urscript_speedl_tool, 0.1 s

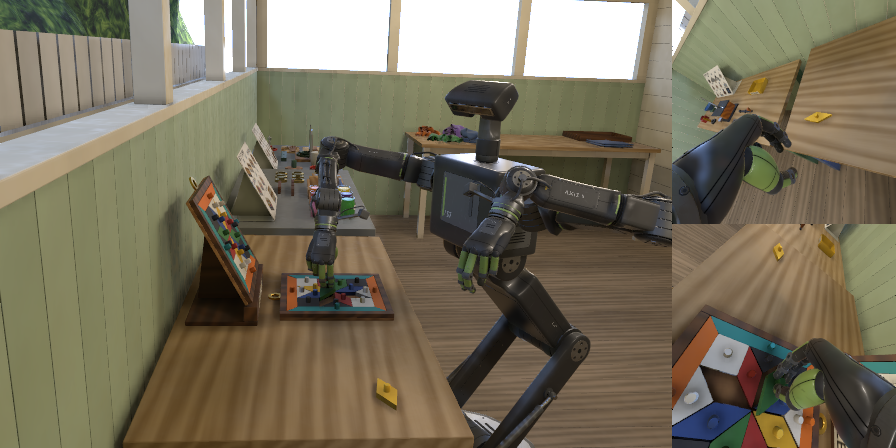R -1 596 1532, 4 98 17, -15 17 -97, 5, tips 15 36 124, 24 55 125, 6 57 125, -10 43 56, -22 42 51. L 300 442 1155, -1 100 0, 70 0 72, 31, tips 15 -24 124, 24 -70 125, 6 -70 125, -10 -40 66, -21 -39 59. Base. Camera 666, 1 27 96, 100 -3 0

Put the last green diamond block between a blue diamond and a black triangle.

speedl(in_tool([0.002, 0.002, 0.012, 0.00, 0.00, 0.00]), a=5) # right
rq_move(255) # right
set_thumb([0.000, 0.000, 0.000]) # right
set_index([0.000, 0.000, 0.000]) # right
set_middle([0.000, 0.000, 0.000]) # right
set_ring([0.000, 0.000, 0.000]) # right
set_little([0.000, 0.000, 0.000]) # right
speedl(in_tool([0.000, 0.000, 0.000, 0.00, 0.00, 0.00]), a=5) # left
rq_move(173) # left
set_thumb([0.000, 0.000, 0.000]) # left
set_index([0.000, 0.000, 0.000]) # left
set_middle([0.000, 0.000, 0.000]) # left
set_ring([0.000, 0.000, 0.000]) # left
set_little([0.000, 0.000, 0.000]) # left
set_base([0.000, 0.000, 0.00])
